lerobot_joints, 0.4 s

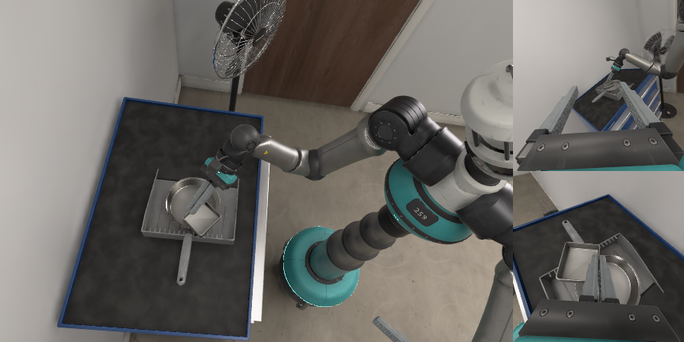R joints 8 14 38 115 -142 89 -30, 438 -376 103, 76 9 -64, 11 -99 -1, 2. L joints 28 32 1 110 -66 79 -62, 387 78 317, 10 -99 -7, -95 -7 -31, 80. Torso joints 385. Camera 603 -122 958, -38 -24 -89, -74 65 14
{"right_j1.pos": 8.4, "right_j2.pos": 14.2, "right_j3.pos": 37.9, "right_j4.pos": 115.4, "right_j5.pos": -141.5, "right_j6.pos": 88.7, "right_j7.pos": -29.5, "right_grip.pos": 2, "left_j1.pos": 27.5, "left_j2.pos": 32.2, "left_j3.pos": 1.0, "left_j4.pos": 109.7, "left_j5.pos": -65.9, "left_j6.pos": 79.5, "left_j7.pos": -61.8, "left_grip.pos": 100, "t1.pos": 384.6}

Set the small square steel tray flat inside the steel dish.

{"right_j1.pos": 5.5, "right_j2.pos": 13.1, "right_j3.pos": 44.0, "right_j4.pos": 114.6, "right_j5.pos": -146.7, "right_j6.pos": 83.8, "right_j7.pos": -26.9, "right_grip.pos": 0, "left_j1.pos": 27.5, "left_j2.pos": 32.2, "left_j3.pos": 1.1, "left_j4.pos": 109.7, "left_j5.pos": -65.9, "left_j6.pos": 79.5, "left_j7.pos": -61.8, "left_grip.pos": 100, "t1.pos": 384.6}
